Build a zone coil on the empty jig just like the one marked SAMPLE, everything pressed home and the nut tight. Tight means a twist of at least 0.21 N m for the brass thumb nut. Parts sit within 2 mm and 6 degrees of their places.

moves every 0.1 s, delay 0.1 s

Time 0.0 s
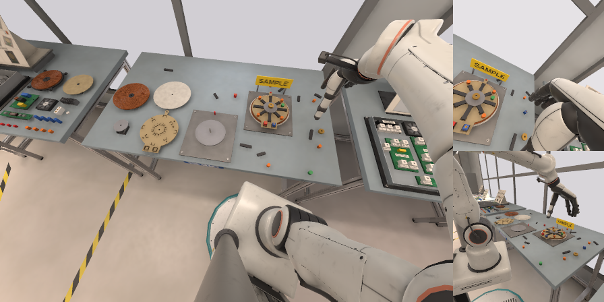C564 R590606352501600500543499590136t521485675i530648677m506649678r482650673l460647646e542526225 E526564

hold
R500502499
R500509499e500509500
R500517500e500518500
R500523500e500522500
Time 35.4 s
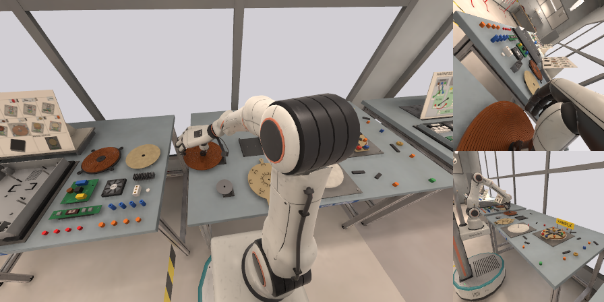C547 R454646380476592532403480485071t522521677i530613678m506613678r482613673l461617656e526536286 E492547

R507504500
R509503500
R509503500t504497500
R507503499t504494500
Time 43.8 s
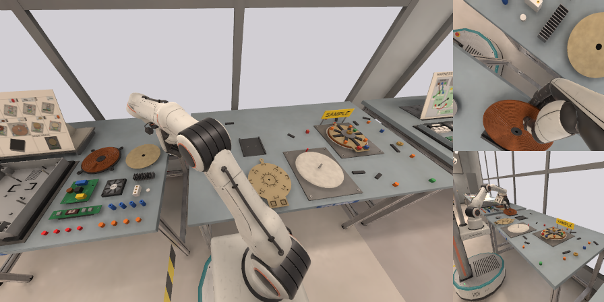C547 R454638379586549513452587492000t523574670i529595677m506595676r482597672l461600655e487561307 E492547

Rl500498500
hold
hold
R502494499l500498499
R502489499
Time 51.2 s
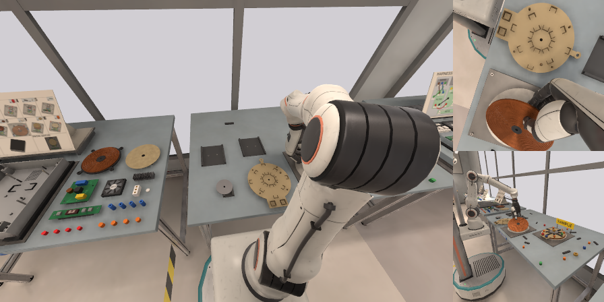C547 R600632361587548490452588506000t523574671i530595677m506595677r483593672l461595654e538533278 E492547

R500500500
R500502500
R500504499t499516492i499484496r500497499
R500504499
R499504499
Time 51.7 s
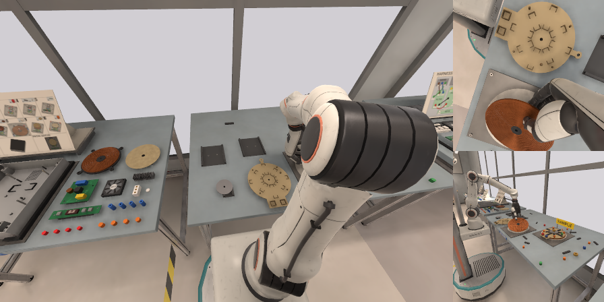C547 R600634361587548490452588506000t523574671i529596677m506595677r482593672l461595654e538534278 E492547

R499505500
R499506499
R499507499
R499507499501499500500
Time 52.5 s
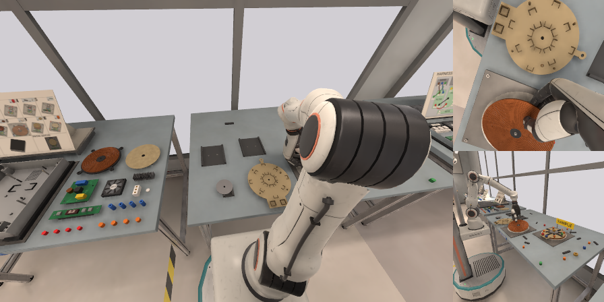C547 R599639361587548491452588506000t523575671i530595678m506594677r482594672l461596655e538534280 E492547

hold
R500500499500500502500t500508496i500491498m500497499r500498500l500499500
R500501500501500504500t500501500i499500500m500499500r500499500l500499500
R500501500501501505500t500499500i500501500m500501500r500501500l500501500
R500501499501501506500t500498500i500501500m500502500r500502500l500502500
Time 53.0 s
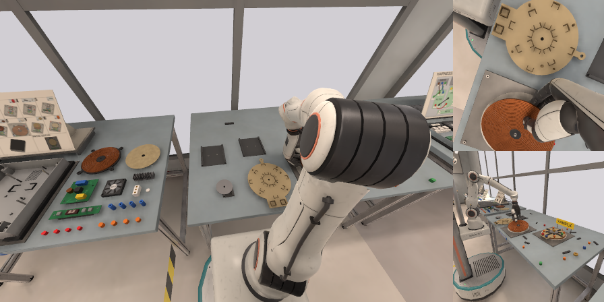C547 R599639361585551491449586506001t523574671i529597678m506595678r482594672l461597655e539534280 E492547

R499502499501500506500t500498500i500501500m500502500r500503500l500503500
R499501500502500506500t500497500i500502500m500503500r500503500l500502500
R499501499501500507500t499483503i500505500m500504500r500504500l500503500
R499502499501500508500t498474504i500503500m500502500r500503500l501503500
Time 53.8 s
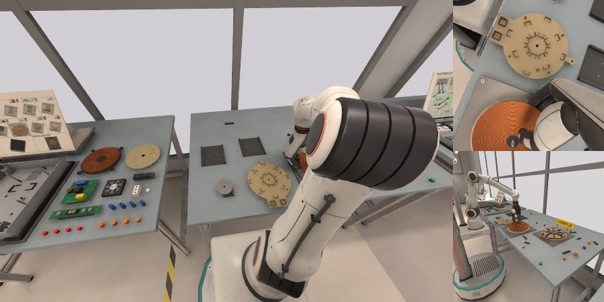C547 R598642361573568492432573508035t521543676i530602678m506596677r482601673l461604655e541534280 E492547

R495503500501501505500t500498500i500499500r500497500l500495500
R492502500501500504500i500498500m500505501r500496500l500495500
R491502500500500504500m500507501r500496500l500496500
R491502500500500504500i499499500r500496500
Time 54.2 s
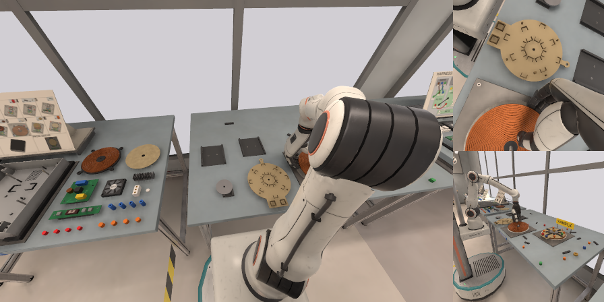C547 R595644361567574493427567509036t521541677i530600678m506597678r482598673l461598655e542534280 E492547

R491501501500500503500m500505501r500495500
R491501500500500503500i500502500r500496499
R490501500500500503500r500497499
R489500500500500503500i500503501m499505502
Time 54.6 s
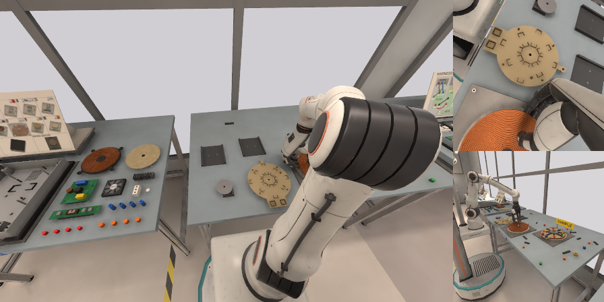C547 R591644362563577493423563509036t521541677i530598678m506598678r482593672l461596655e542534280 E492547

R491496499501500505500i500503501
R494492500501500507500i500500501m500501500
R497487500501500509500i500497500m500496499r500501500
R498487500501500510500i500496499m500494499
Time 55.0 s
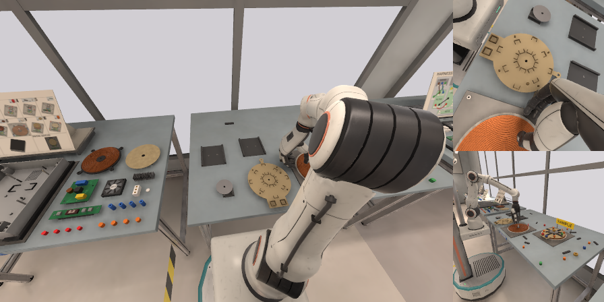C547 R587642362556582494418557509039t521541677i530601679m505602679r482593672l461596655e542534279 E492547

R500491500501500507500i500495499m500493499
Ri500495500m500494500
Ri500496500
hold
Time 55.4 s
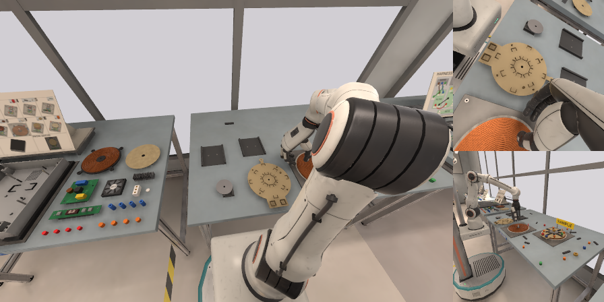C547 R587640362549587495414549510032t521541677i530594678m505593678r482594672l461596655e543534279 E492547

R500498499t500496500i500502500m500503500r500503500l500503500
R500494499t500491500i500508500m500509500r500508500l500509500
R500490499t500486500i500513500m500514500r500513500l500514500
R500489499t500484500i500516500m500516500r500515500l500516500
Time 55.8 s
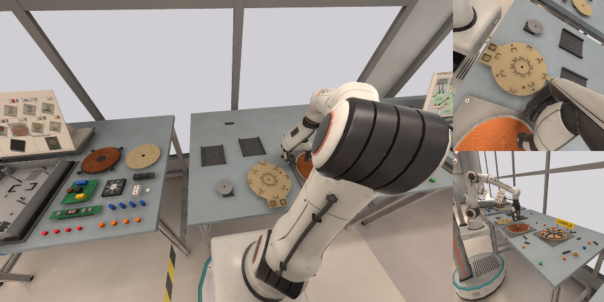C547 R587638362549587495414550510044t521534677i530599678m505599678r482600672l461603655e542534279 E492547

R500490499r500511500
R500493499t500494500r500506500
hold
hold
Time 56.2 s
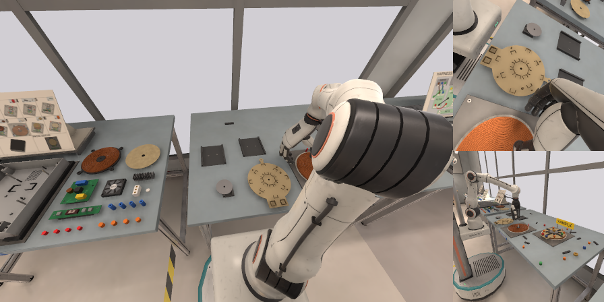C547 R587635362549587495414550510070t521521677i530612678m505613678r482613672l461616655e542534278 E492547

hold
B499500501
B494497511
B485491527
B475485544
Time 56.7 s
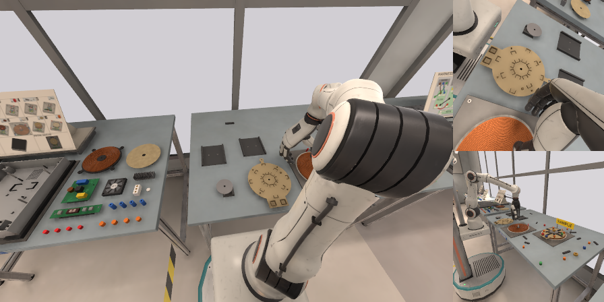C547 R587635362549587495414550510071t521520677i530612678m505613678r482613672l461616655e542534278 E492547

B468481555
B466479560
B469481555
B476486543
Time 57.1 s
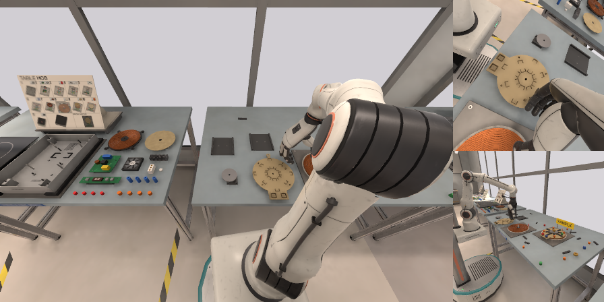C547 R587635362550587495414550510071t521520677i530612678m505613678r482613672l461616655e542534277 E492547

B485492526
hold
hold
hold
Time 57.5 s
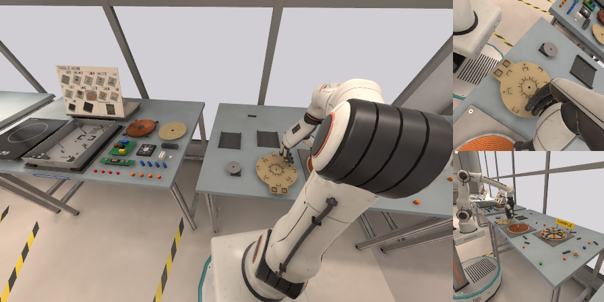C547 R587635362550587495414550510071t521520677i530612678m505613678r482614672l461616655e542534278 E492547

hold
hold
R489496499504502507500
R475493498509504514500
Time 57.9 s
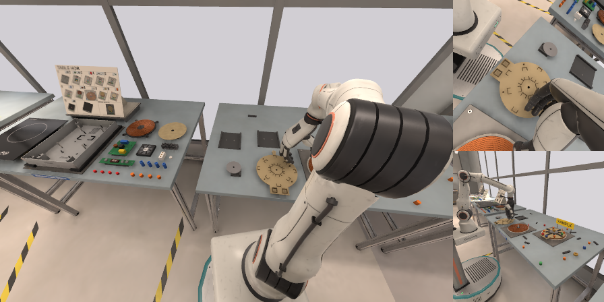C547 R586635362548587495413549510071t521520677i530612678m505613678r482614672l461616655e542534277 E492547

R461494495516507521500
R451498494521510526500
R449503494524511527500
R452508495524512524500
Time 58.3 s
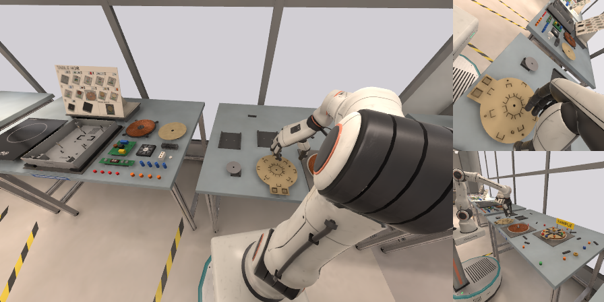C547 R567634361519597515405514529071t521520677i530612678m505613678r482614672l461616655e536532263 E492547

R461511495520511519500
R471511496515509514500
R484508498509505508500
hold
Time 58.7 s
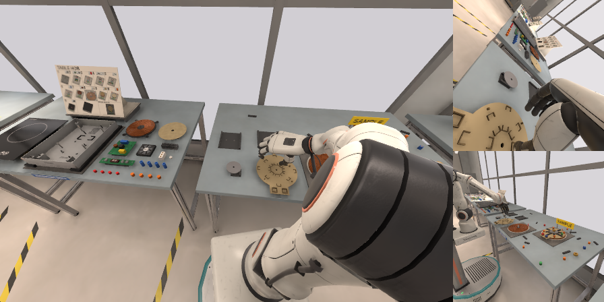C547 R551638361499592539411481542071t521520677i530613678m505613678r482614672l461616655e530532256 E492547

hold
hold
hold
hold
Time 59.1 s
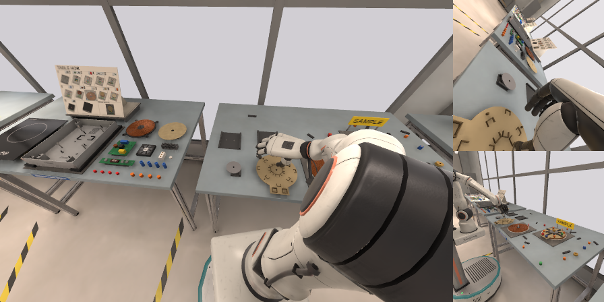C547 R550638361498592540412479542071t521520677i530613678m505613678r482614672l461616655e530532256 E492547

hold
R499500500
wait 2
R500500500
hold
R500503500
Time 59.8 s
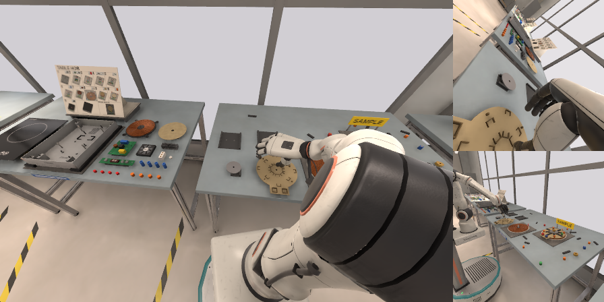C547 R550639361498592540411479542071t521520677i530613678m505613678r482614672l461616655e530532256 E492547

R501510500
R501516500
R501517500
R500513500
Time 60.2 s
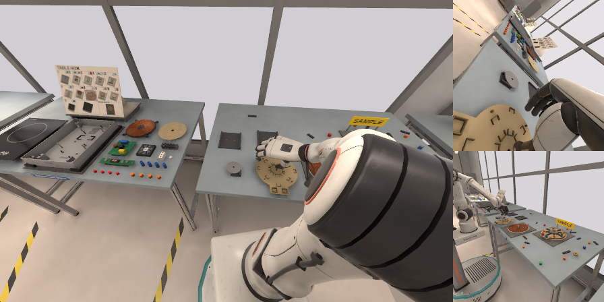C547 R550645361497592540412479542071t521520677i530612678m505613678r482614672l461616655e533532260 E492547

R499508500
R498505500
R494503500
R489503501t502499500
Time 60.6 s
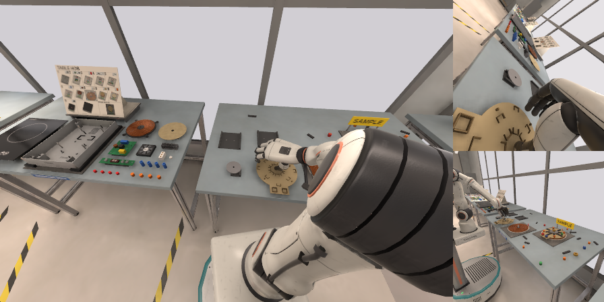C547 R549647362498592540411480542072t520520677i530612678m505613678r482614672l461616655e533532260 E492547

R485503502
R484502502
R484502501t505501500
R488502500
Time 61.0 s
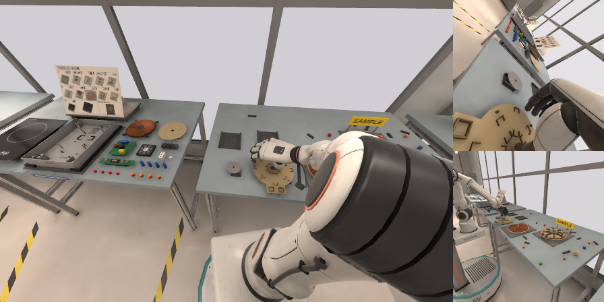C547 R543647362499592540411481542073t518519676i530613678m505613678r482614672l461616655e532532257 E492547

Rt506502501
Rt506502501
R499502500t507502501
hold
R497502500t507502500
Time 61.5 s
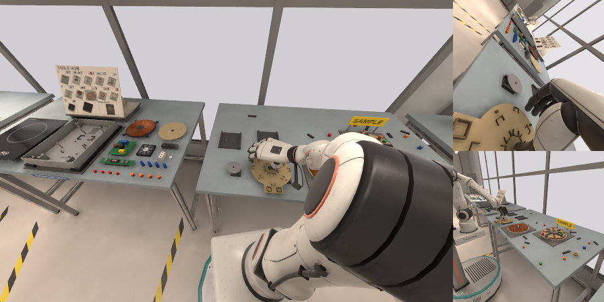C547 R542647363499592540411481542072t519519677i530613678m505613678r482614672l461616655e531532257 E492547

R493502500
R489503500t507502500
R486503501
R487503501
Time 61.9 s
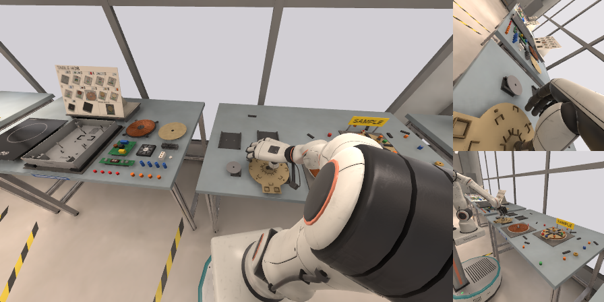C547 R538647363499592540411481542071t521520677i530613678m505613678r482614672l461616655e531532255 E492547

R492503500
R498502499
R502503499
R503503499
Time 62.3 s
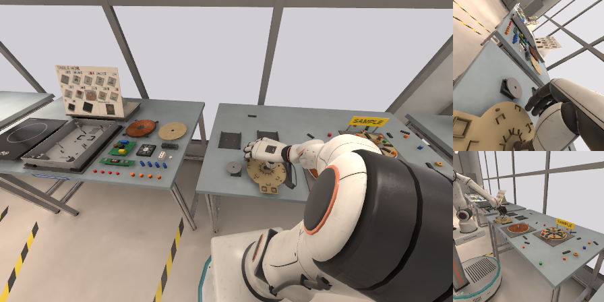C547 R537646363499592540411481542071t522520677i530613678m505613678r482614672l461616655e530532255 E492547

R502503499
Rt503499501
hold
Rt503497501
R500502500t500503500i500496500m500495500r500496500l500496500
R500500500t499509500i500490500m500489500r500490500l500490500
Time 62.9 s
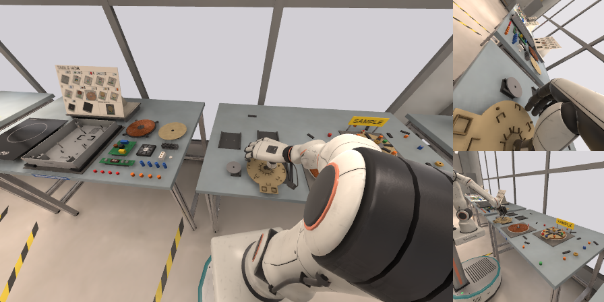C547 R538646363499592540411480542068t523523677i530612678m505613678r482613672l461616655e531532255 E492547

R498496501497500499500t499502500i500499500m500499500r500494500l500494500
R493490504492500494500t500513498i500495499m501498499r500494500l500495500
R488487506487499490500t501525494i500488498m501494498r500496500l500496500
R485488508484499487500t502535491i500481497m500489498r500496500
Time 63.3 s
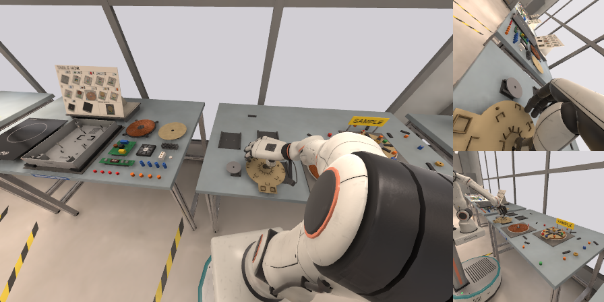C547 R536644363504595532410489543051t522534676i530605677m506606678r482604672l461607655e530532253 E492547

R484491509483500486500t499493502i500502501m500500501r500499500l500499500
R484493510482501486500t498482505i500506502m500502501r500499500l500499500
R485498510481502484500t498479505m500501501
R487503510481503483500t500493501
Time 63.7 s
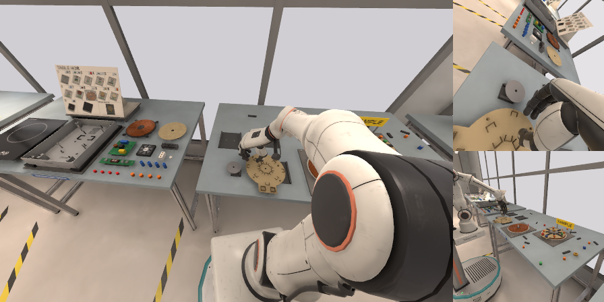C547 R530641366526596505412521542043t521536676i530600678m506602678r482602672l461604655e534532262 E492547

R489507509482504484500
R492509507485504486500
R494511504489503488500
R496512502494501492500
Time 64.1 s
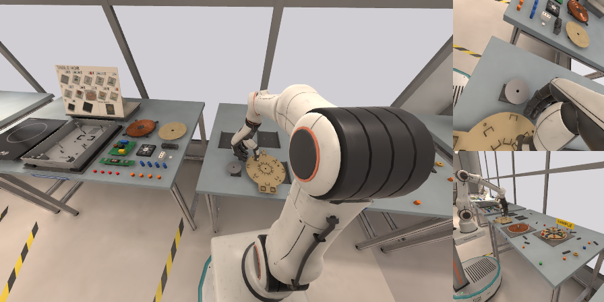C547 R527644368547586479423552537046t521533677i530600678m506601678r482601672l461604655e532534280 E492547

R498510500497500495500
R500506499499500497500
R500503499
hold
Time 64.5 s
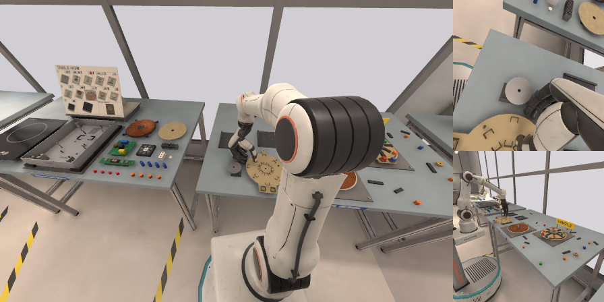C547 R526648368553581475427559535046t521533677i530600678m506600678r482601672l461604655e531535284 E492547

hold
hold
Rm500501500
hold
R502500499
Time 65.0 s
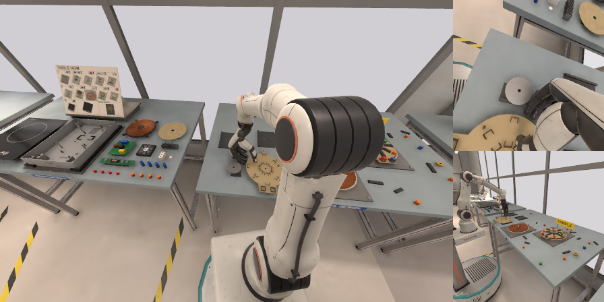C547 R526648368553581475427559535046t521533677i530600678m506600678r482601672l461604655e531535284 E492547

Rm500502501
hold
hold
R504500497
R508499495499500499500m499501500
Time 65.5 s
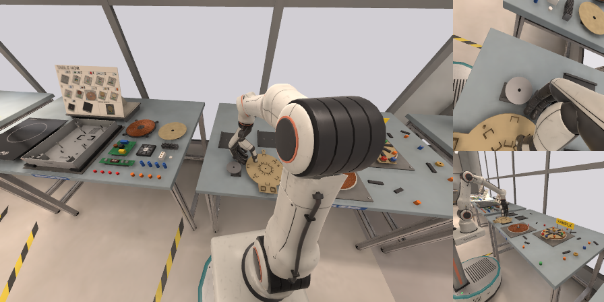C547 R527648368553581475427558535046t521533677i530600678m506601678r482601672l461604655e531535283 E492547

R512499493
R514500492499500498500
R516500491499500498500
R516499491498500497500
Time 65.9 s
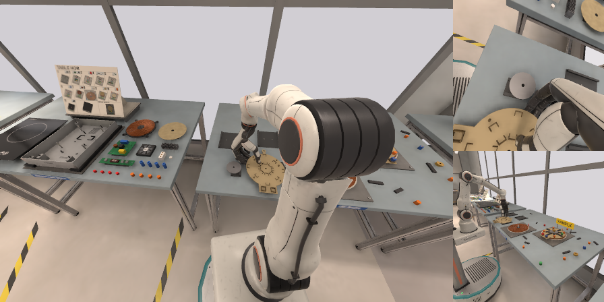C547 R532648365554580475428560535047t521533677i530600678m505601678r482601672l461604655e532534281 E492547

R511495494496500492500m501500500
R504491498493500486500
R499487501491500482500
R497486502491500481500
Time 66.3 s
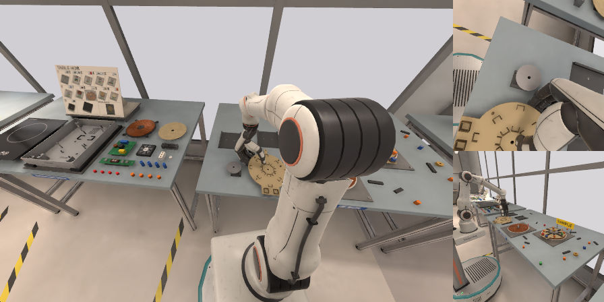C547 R536644363565570469437572530047t521533677i530601678m506601678r482602672l461604655e530535285 E492547

R497487501492500483500
R497490501493500486500
R498494501496500491500
hold
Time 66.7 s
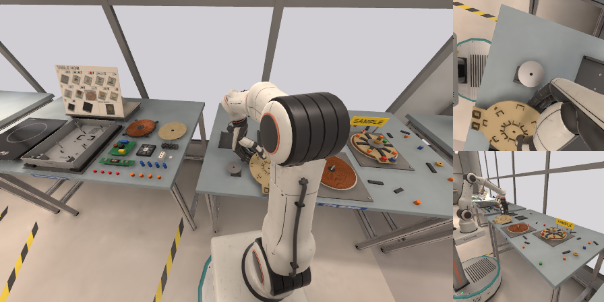C547 R536639363578550463455587522047t521533677i530601678m506601678r482601672l461604655e526538293 E492547

hold
hold
Rt500505500m500495500r500495500l500495500
hold
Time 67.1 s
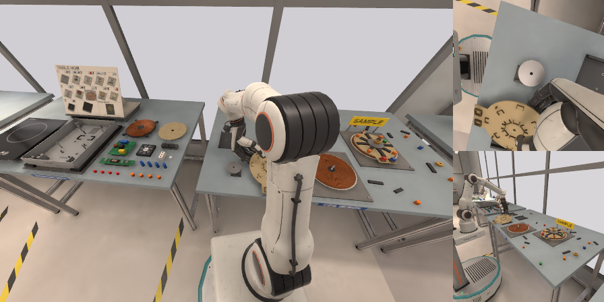C547 R536639363579549462457587522047t521533677i530601678m506601678r482601672l461604655e525538293 E492547

Rt500505500m500499500r500495500l500495500
Rt500504500r500495500l500495500
Rt500504500m500502500r501500500l500495500
Rt500504500r500501500l500495500
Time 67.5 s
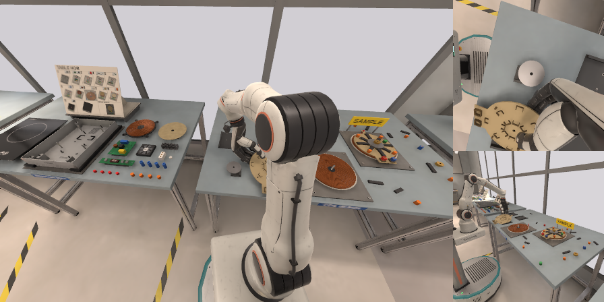C547 R536639363579549462456587521039t522539677i530600678m506599678r482595673l461596655e525538293 E492547

Rt500504500l500495500
Rt500504500l500495500
Rt499504500l500495500
Rt499504500l500495500
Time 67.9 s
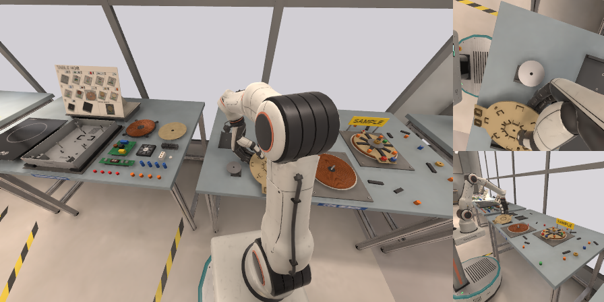C547 R536639363579549462456587521034t522544677i530600678m506599678r482598673l461590655e525538293 E492547

Rt500504500l500495500
Rt500504500l500495500
Rt500504500l500495500
Rt500503500l500495500
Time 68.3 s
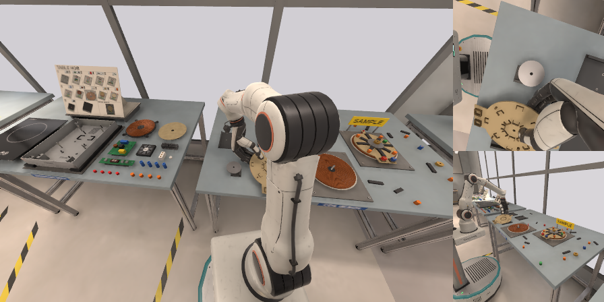C547 R536639363579549462456587521029t521549677i530600678m506599678r482598673l461583655e525538293 E492547

Rt500503500l500495500
Rt500503500l500496500
Rt500503500
Rt500503500
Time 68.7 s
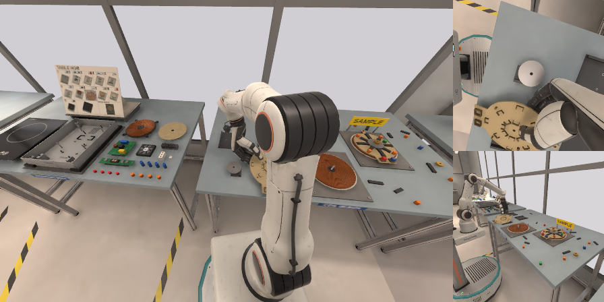C547 R536639363579549462456587521025t522553677i530600678m506599678r482598673l461577655e525538293 E492547

Rt500504500
hold
Rt500503500
Rt500502499i500497500m500498500l500519500
